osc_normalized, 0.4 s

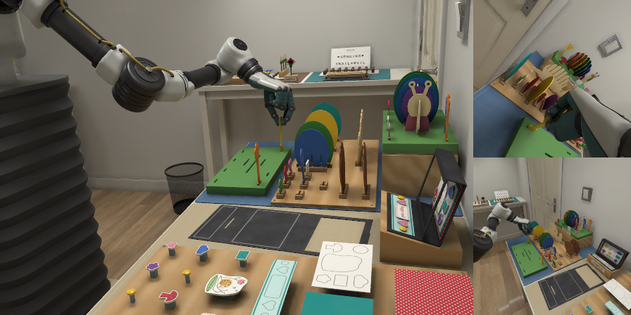R 361 -630 96, -20 -15 -97, 13 -98 13, 0, tips 14 40 123, 23 51 125, 5 53 125, -10 43 56, -22 42 51. Base. Camera -705 -1066 383, 83 45 -31, 45 -89 -9

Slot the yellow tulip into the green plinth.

[-0.026, -0.001, -0.025, 0.014, -0.072, 0.002, 1.00, 0.000, 0.000, 0.000, 0.000, 0.000, 0.000, 0.000, 0.000, 0.000, 0.000, 0.000, 0.000, 0.000, 0.000, 0.000, 0.000, 0.000, 0.000]
